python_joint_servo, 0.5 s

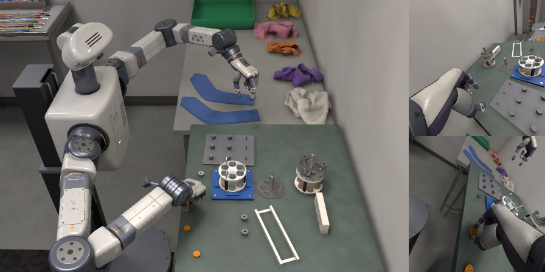R joints 70 82 -77 135 97 -50 -23, 369 -206 29, 1 3 -100, 34 94 3, 8, tips 15 29 124, 16 60 126, 7 44 69, -10 41 61, -21 40 55. L joints 94 63 -80 106 101 -53 13, 559 187 182, 0 -31 -95, -82 54 -17, 23, tips 15 -21 124, 15 -74 126, 7 -43 74, -10 -40 66, -22 -39 59. Torso joints 618. Camera 495 -1082 1069, -6 76 -65, 100 4 -4
right.servo_j([1.216, 1.425, -1.340, 2.351, 1.693, -0.877, -0.397])
right.gripper.move(0.008)
right.move_thumb(0.015, 0.029, 0.124)
right.move_index(0.016, 0.060, 0.126)
right.move_middle(0.007, 0.044, 0.069)
right.move_ring(-0.010, 0.041, 0.061)
right.move_little(-0.021, 0.040, 0.055)
left.servo_j([1.646, 1.092, -1.403, 1.845, 1.756, -0.933, 0.233])
left.gripper.move(0.023)
left.move_thumb(0.015, -0.021, 0.124)
left.move_index(0.015, -0.074, 0.126)
left.move_middle(0.007, -0.043, 0.074)
left.move_ring(-0.010, -0.040, 0.066)
left.move_little(-0.022, -0.039, 0.059)
torso.move(0.618)

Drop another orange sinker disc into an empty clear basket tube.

right.servo_j([1.451, 1.165, -1.286, 2.162, 1.783, -1.077, -0.250])
right.gripper.move(0.000)
right.move_thumb(0.016, 0.036, 0.123)
right.move_index(0.016, 0.055, 0.124)
right.move_middle(0.006, 0.044, 0.069)
left.servo_j([1.645, 1.092, -1.404, 1.846, 1.755, -0.932, 0.233])
left.move_index(0.015, -0.073, 0.126)
left.move_middle(0.006, -0.044, 0.074)
left.move_little(-0.021, -0.039, 0.060)
